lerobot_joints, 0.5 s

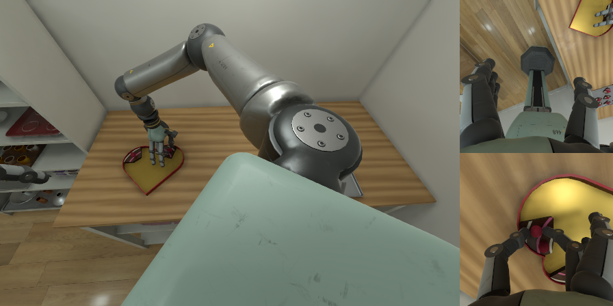R joints 94 39 -121 75 -69 14 25, 563 -339 834, -13 -1 -99, -19 98 1, 21, tips 0 -20 145, 23 87 140, 0 18 147, -23 87 140. L joints 147 19 -108 111 -71 51 -88, 408 48 1225, 0 0 -100, 0 -100 0, 126, tips 0 76 145, 23 -74 147, 0 -74 147, -23 -74 147. Torso joints 747. Base. Head -60 54. Camera 91 -64 1463, 29 -50 -81, -87 -50 0
{"right_j1.pos": 93.7, "right_j2.pos": 38.6, "right_j3.pos": -120.9, "right_j4.pos": 75.0, "right_j5.pos": -69.3, "right_j6.pos": 13.8, "right_j7.pos": 25.5, "right_grip.pos": 17, "right_thumb_x.pos": 0.0, "right_thumb_y.pos": -20.3, "right_thumb_z.pos": 145.2, "right_index_x.pos": 23.0, "right_index_y.pos": 87.3, "right_index_z.pos": 139.8, "right_middle_x.pos": 0.0, "right_middle_y.pos": 18.4, "right_middle_z.pos": 147.4, "right_ring_x.pos": -23.0, "right_ring_y.pos": 87.2, "right_ring_z.pos": 140.3, "left_j1.pos": 147.3, "left_j2.pos": 18.7, "left_j3.pos": -108.3, "left_j4.pos": 110.7, "left_j5.pos": -71.4, "left_j6.pos": 50.9, "left_j7.pos": -88.3, "left_grip.pos": 100, "left_thumb_x.pos": 0.0, "left_thumb_y.pos": 75.7, "left_thumb_z.pos": 144.9, "left_index_x.pos": 23.0, "left_index_y.pos": -74.0, "left_index_z.pos": 146.6, "left_middle_x.pos": 0.0, "left_middle_y.pos": -74.0, "left_middle_z.pos": 146.6, "left_ring_x.pos": -23.0, "left_ring_y.pos": -74.0, "left_ring_z.pos": 146.6, "t1.pos": 746.6, "forward.pos": 0.0, "left.pos": 0.0, "turn_left.pos": 0.0, "pan.pos": -60.1, "tilt.pos": 54.4}

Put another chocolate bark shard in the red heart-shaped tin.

{"right_j1.pos": 97.6, "right_j2.pos": 42.4, "right_j3.pos": -119.9, "right_j4.pos": 81.0, "right_j5.pos": -72.6, "right_j6.pos": 13.2, "right_j7.pos": 26.1, "right_grip.pos": 22, "right_thumb_x.pos": 0.0, "right_thumb_y.pos": -23.6, "right_thumb_z.pos": 145.2, "right_index_x.pos": 23.0, "right_index_y.pos": 101.9, "right_index_z.pos": 129.8, "right_middle_x.pos": 0.0, "right_middle_y.pos": 22.3, "right_middle_z.pos": 147.2, "right_ring_x.pos": -23.0, "right_ring_y.pos": 101.5, "right_ring_z.pos": 129.8, "left_j1.pos": 147.3, "left_j2.pos": 18.7, "left_j3.pos": -108.3, "left_j4.pos": 110.8, "left_j5.pos": -71.4, "left_j6.pos": 50.9, "left_j7.pos": -88.2, "left_grip.pos": 100, "left_thumb_x.pos": 0.0, "left_thumb_y.pos": 75.7, "left_thumb_z.pos": 144.9, "left_index_x.pos": 23.0, "left_index_y.pos": -74.0, "left_index_z.pos": 146.6, "left_middle_x.pos": 0.0, "left_middle_y.pos": -74.0, "left_middle_z.pos": 146.6, "left_ring_x.pos": -23.0, "left_ring_y.pos": -74.0, "left_ring_z.pos": 146.6, "t1.pos": 746.7, "forward.pos": 0.0, "left.pos": 0.0, "turn_left.pos": 0.0, "pan.pos": -60.0, "tilt.pos": 54.4}
